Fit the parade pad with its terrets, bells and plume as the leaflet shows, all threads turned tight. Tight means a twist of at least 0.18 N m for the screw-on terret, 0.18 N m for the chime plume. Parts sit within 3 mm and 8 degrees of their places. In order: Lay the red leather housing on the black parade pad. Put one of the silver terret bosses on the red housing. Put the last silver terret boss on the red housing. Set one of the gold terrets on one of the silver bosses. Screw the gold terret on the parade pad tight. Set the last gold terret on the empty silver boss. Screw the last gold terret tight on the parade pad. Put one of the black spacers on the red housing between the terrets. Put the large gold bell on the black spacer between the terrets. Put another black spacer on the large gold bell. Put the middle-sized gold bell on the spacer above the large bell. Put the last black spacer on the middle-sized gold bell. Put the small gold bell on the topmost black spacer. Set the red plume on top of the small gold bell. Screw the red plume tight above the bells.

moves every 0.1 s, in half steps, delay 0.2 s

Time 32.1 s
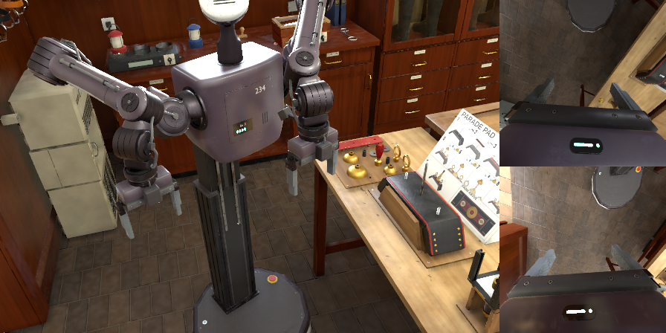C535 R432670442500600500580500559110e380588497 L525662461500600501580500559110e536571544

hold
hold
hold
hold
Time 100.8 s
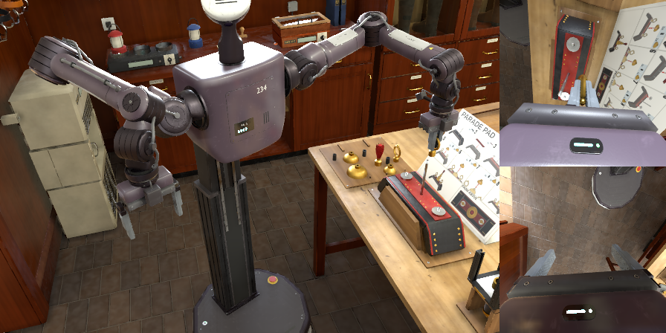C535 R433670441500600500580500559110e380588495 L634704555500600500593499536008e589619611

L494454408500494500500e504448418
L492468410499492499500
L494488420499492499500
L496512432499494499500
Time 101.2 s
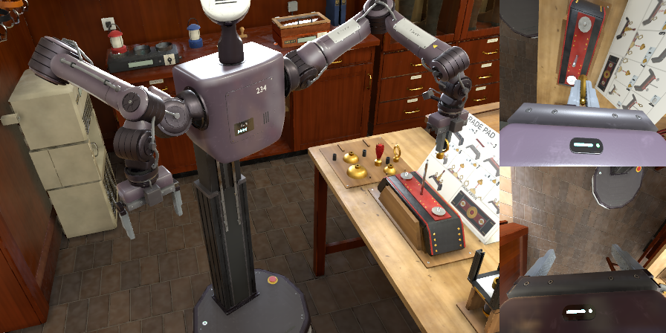C535 R433670441500600500580500559110e380588495 L633695537500600500592500540008e590604595

L496536445500496500500
L498558460
L499574477497498500500
L498578490
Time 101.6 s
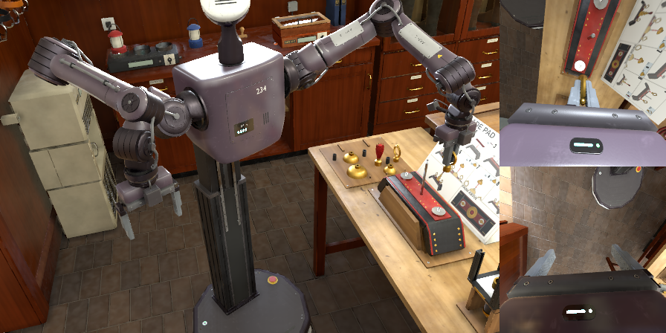C535 R433670441500600500580500559110e380589495 L632698521500600501590500544008e592603580

L499574499
L500560503
L500544503
L499530501
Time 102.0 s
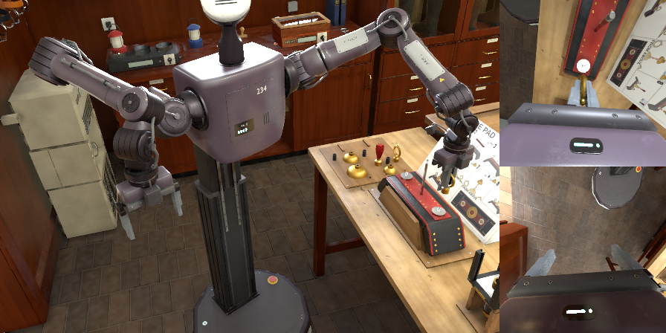C535 R433670441500600500580500559110e380589495 L632715517500600500589500545008e596610574

L496516502
L499506501
hold
hold
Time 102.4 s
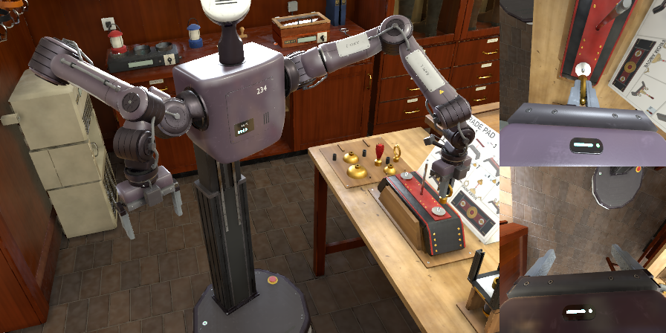C535 R433670441500600500580500559110e380589495 L632723517500600500589500545008e597614573

hold
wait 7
L496502504
L495508509
L493516510
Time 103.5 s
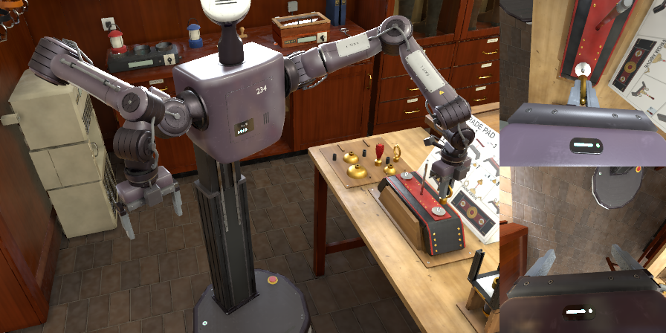C535 R433670441500600500580500559110e380589495 L632723517500600500589500545008e597614573

L495520509
L496520504
L497516503
L499512501
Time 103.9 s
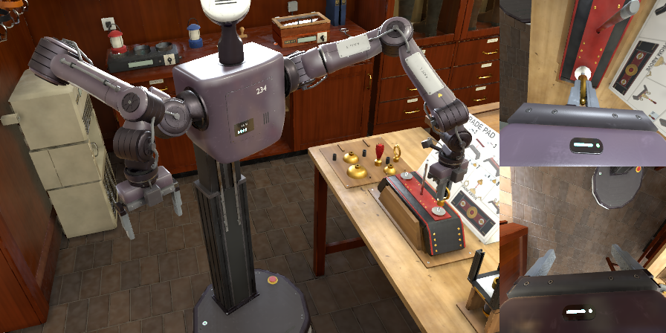C535 R433670441500600500580500559110e380589495 L632727519500600500589500545008e597615573

L499510501
L499508501
L499506501
hold
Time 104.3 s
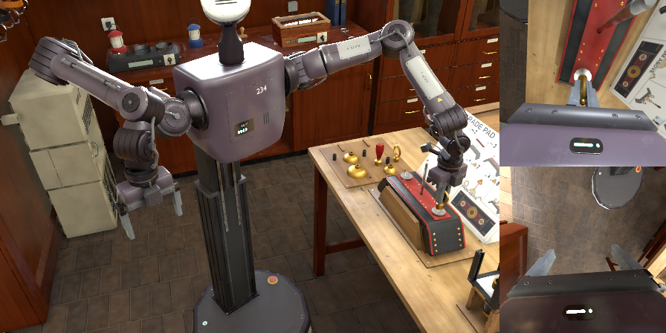C535 R433670441500600500580500559110e380589495 L632730519500600500589500545008e598617572

hold
hold
L499500501
L499504501
L499504501
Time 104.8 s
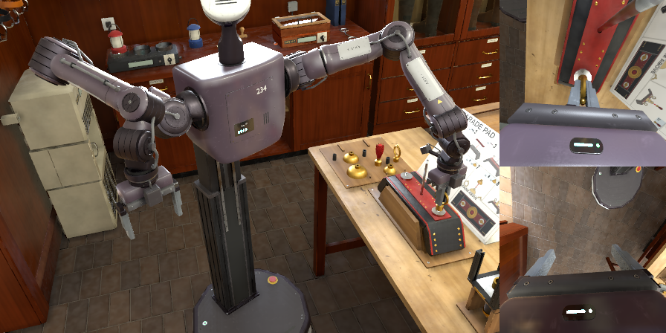C535 R433670441500600500580500559110e380589495 L632731519500600500589500545008e598618572

L499504501
L497502503
L497502503500504500500
L497502503501530499500
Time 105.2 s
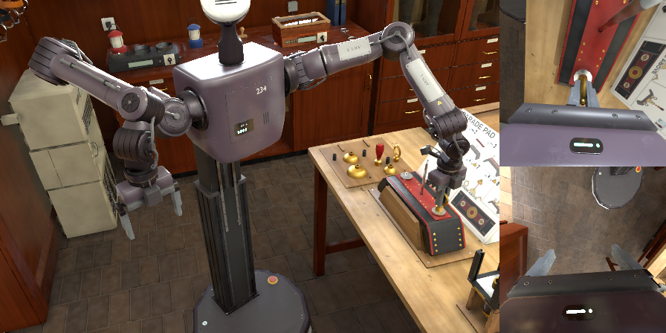C535 R433670441500600500580500559110e380589495 L632732519500600499589500545008e598618572

L497502503501558499500
L497502503500568500500
L497502503501562501540
L497502503501538501540
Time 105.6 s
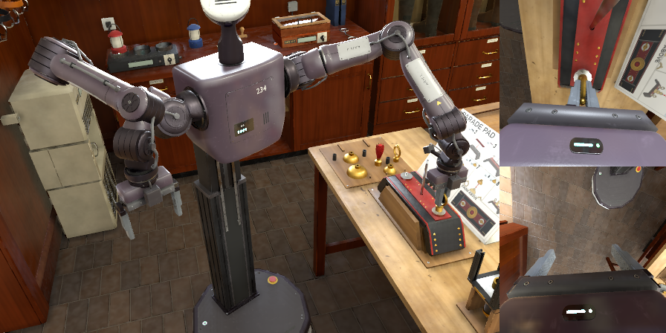C535 R433670441500600500580500559110e380589495 L632732519500600500597500524008e598617570

L499502501500514500540
L499502501500502500540
L500500503500500500540
hold
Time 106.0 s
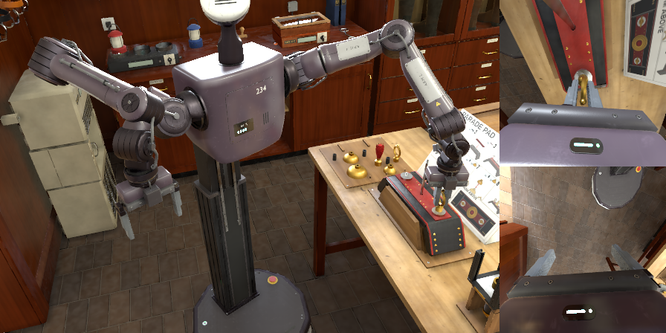C535 R433670441500600500580500559110e380589495 L631733519500600500600500495024e597615568

hold
hold
hold
hold
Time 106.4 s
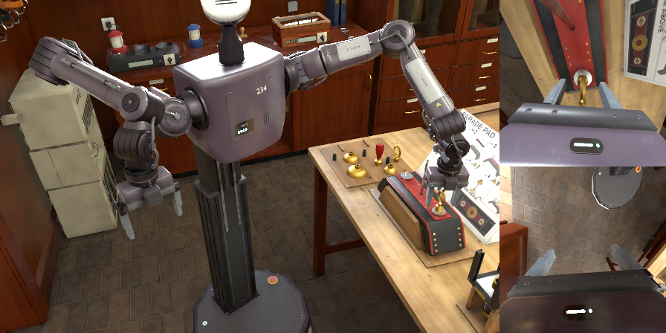C535 R433670441500600500580500559110e380589495 L632733519500600500600500494064e597615568

L511496518500496500500
L526492534500494500500
L536488535499492499500
L541488526499492499500
L544494510500490500500
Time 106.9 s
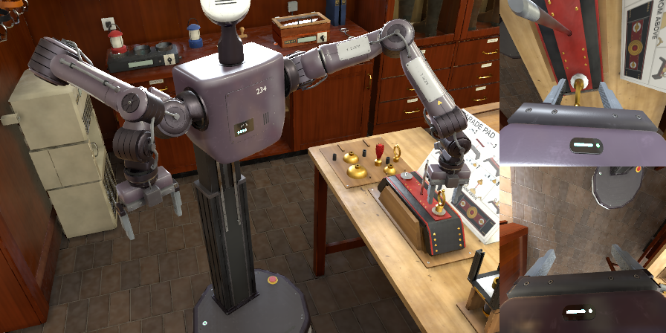C535 R433670441500600500580500559110e380589495 L635732522500600500600500497064e597615570

L544498493501490499500
L533498476501492499500
L519498464500492500500
L502498459500490500500e493506456
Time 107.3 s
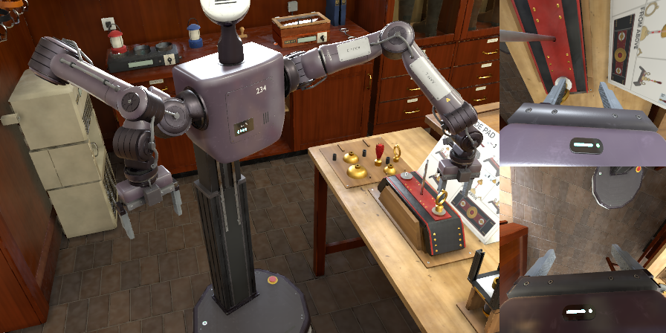C535 R433670441500600500580500559110e380589495 L644731525500600500600500504064e598617569

L485498460500490500500e489492461
L467498471500490500500e493490478
L458498484499490499500
L452498503499492499500
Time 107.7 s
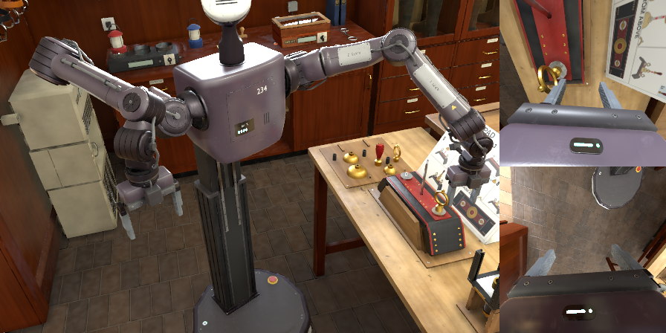C535 R433670441500600500580500559110e380589495 L646731516500600500599500511064e596618560

L454496521500492500500
L467498537500490500500
L481500548500490500500
L498500550501492501500
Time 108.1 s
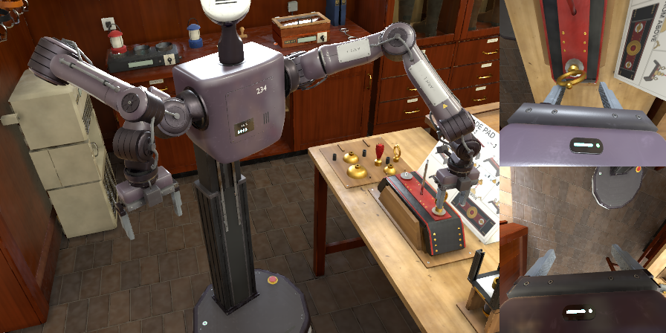C535 R433670441500600500580500559110e380588495 L636731516500600500598500518064e596615564

L514500547501492501500
L530498535500490500500
L541498520500490500500
L543498501500492500500
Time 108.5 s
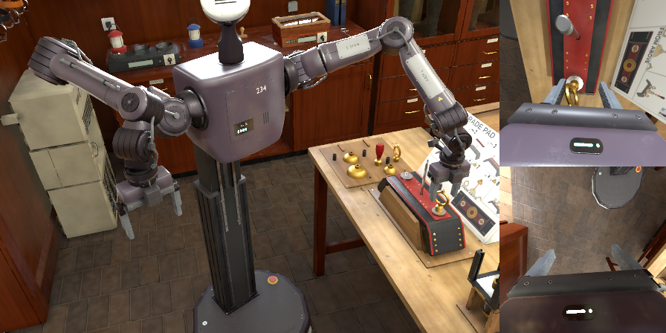C535 R433670441500600500580500559110e380588495 L636731526500600500597500525064e597614572

L536498481500492500500
L524498468499490499500
L512498460499490499500
L494498459500492500500
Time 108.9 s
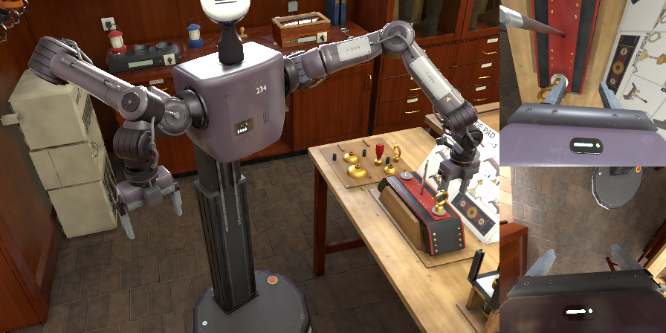C535 R433670441500600500580500559110e380588495 L644731527499600500595500531064e598617569

L475498464500492500500
L461496478500490500500
L450496493500490500500
L453498514501490499500
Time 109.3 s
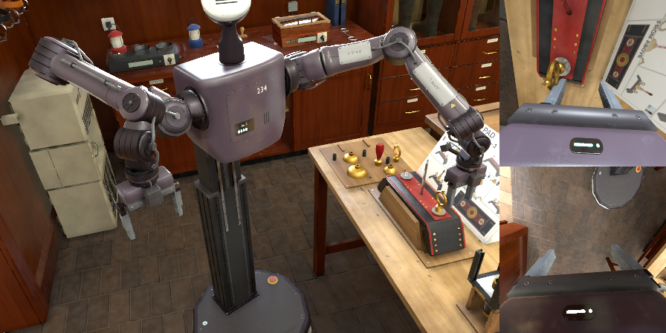C535 R433670441500600500580500559110e380588495 L644731518500600500593500538063e597619564

L461500532500490500500
L474500544500490500500
L487500547500492500500
L505498548500492500500
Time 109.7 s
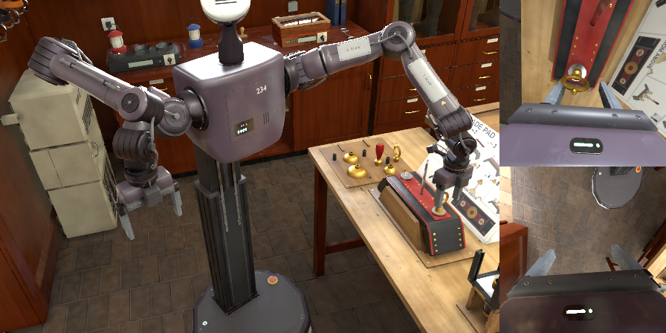C535 R433670441500600500580500559110e380588495 L635731519500600500589500545064e597616569

L522498541500492500500
L537498525500490500500
L543500509500490500500
L539500489500492500500
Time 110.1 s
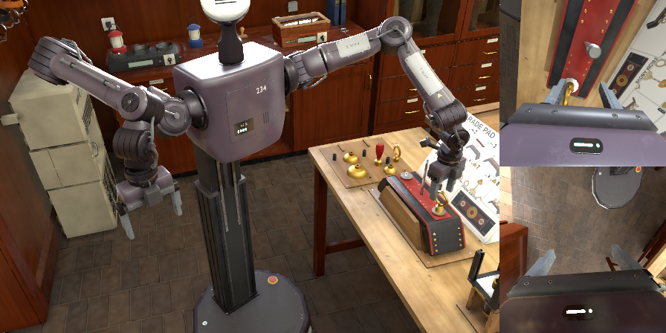C535 R433670441500600500580500559110e380588495 L636731529500600500586500551064e598616578

L534498477500492500500
L533496478
L529498483
L518498465e493502442
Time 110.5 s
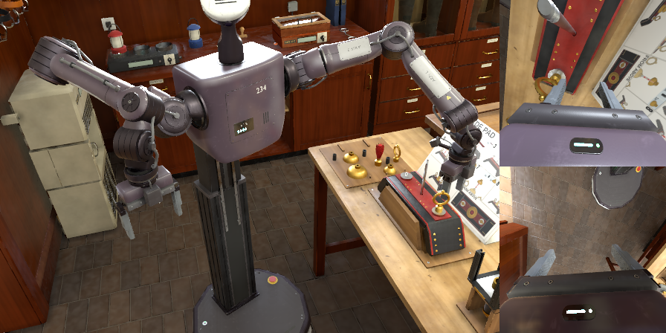C535 R433670441500600500580500559110e380588495 L644731528500600500582500557064e598619572

L501498442e481486416
L471496439e481480434
L441496455e487478472
L428502487
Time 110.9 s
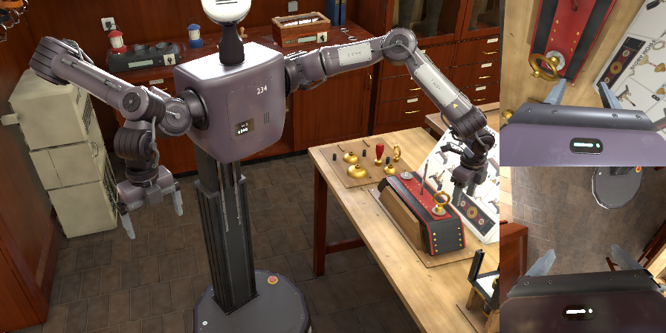C535 R433670441500600500580500559110e380589495 L649731519500600500582500557064e596618560

L430506518
L449506532
L472506531
L488506519
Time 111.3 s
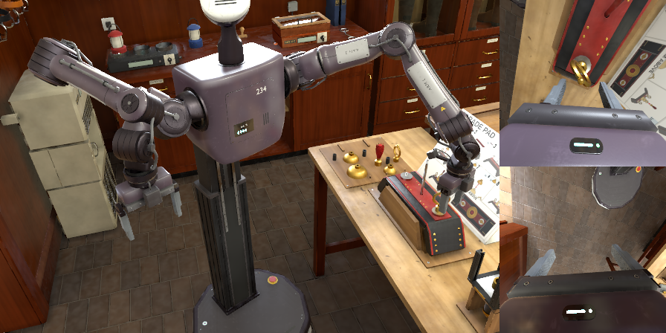C535 R433670441500600500580500559110e380589495 L635732515500600500582500557064e595613561

hold
hold
hold
L497498503500500500460
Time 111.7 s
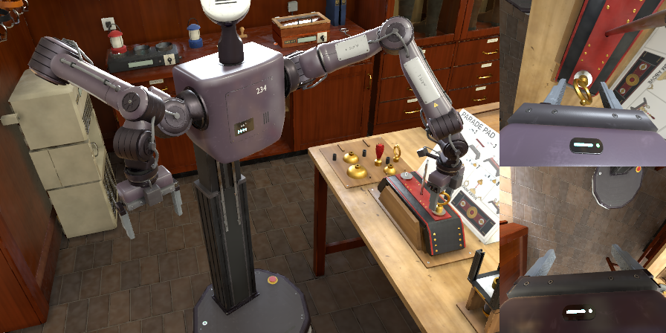C535 R433670441500600500580500559110e380588495 L631733519500600500582500557064e595612564

L497498503500500500460
L499498501500500500460
hold
L499498501500500500460
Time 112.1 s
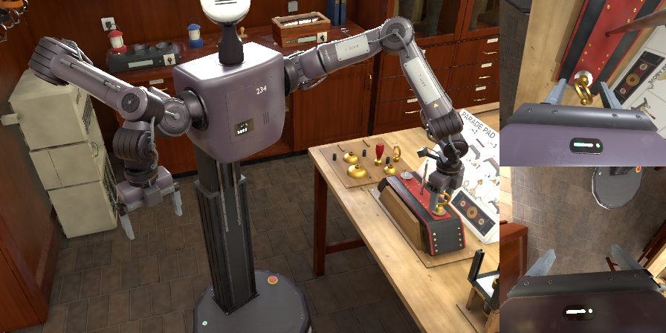C535 R433670441500600500580500559110e380589495 L631733519500600500582500557064e595612564

L499498501500500500460
L499498501500500500467
hold
hold
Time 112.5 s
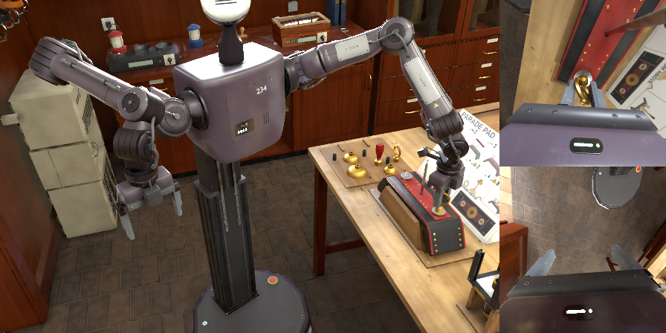C535 R433670441500600500580500559110e380589495 L632733519500600500582500557019e595612564

hold
L497498500499504499500
L497498500499526499500
L496498502500554500500e498498493
L496498502500576500500e501504496
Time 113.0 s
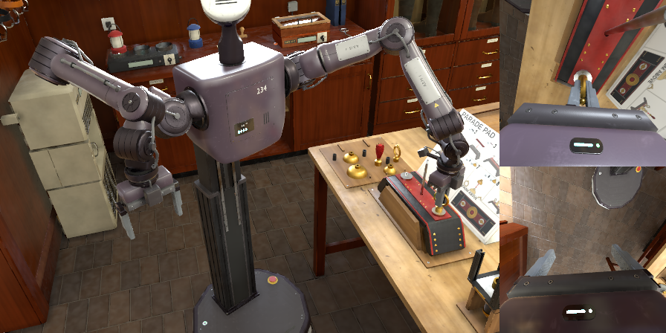C535 R433670441500600500580500559110e380589495 L632733519500600500583500556009e595612564

L496498502500592500500e500502494
L496498502500598500500e500502494
L497498500500598500500e501504496
L497498500500598500500e501504496
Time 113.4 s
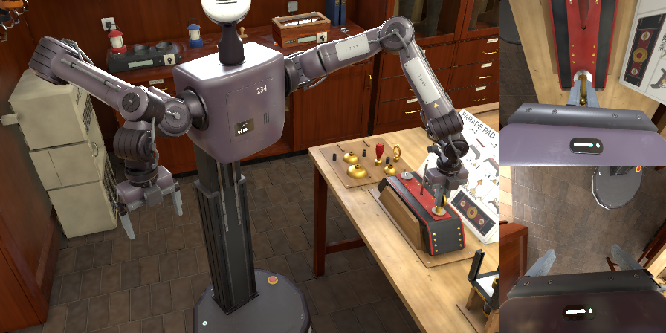C535 R433670441500600500580500559110e380589495 L632733519500600500600500505009e595611564

L497498500500598500500e500502494
L499498501501598499500e498500493
L499498501501600499500e500502497
L497498500500598500500e501504499
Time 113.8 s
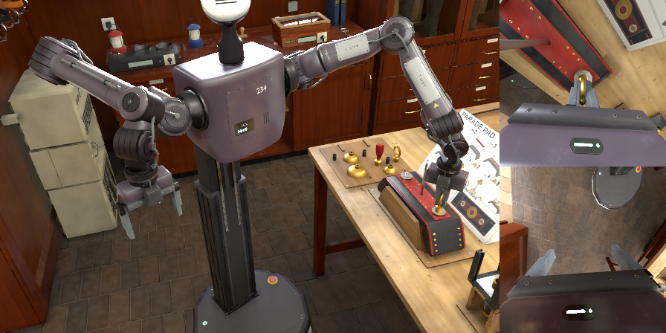C535 R433670441500600500580500559110e380588495 L631733519500600500577500436009e595611564

L497498500500598500500e500502494
L497498500500598500500e498500493
L497498500500598500500e500502497
L497498500500600500500e500502497
